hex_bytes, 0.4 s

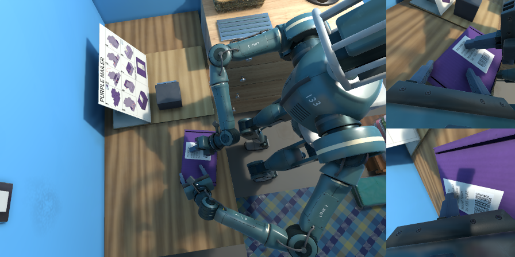R -51 949 256, -72 69 -4, 69 72 4, 0. L -55 950 158, -32 63 71, 92 2 39, 80. Base. Camera 1822, -5 94 35, 100 5 0

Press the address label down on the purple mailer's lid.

81A9076FC800800800FFB80080080080080080045A800800800
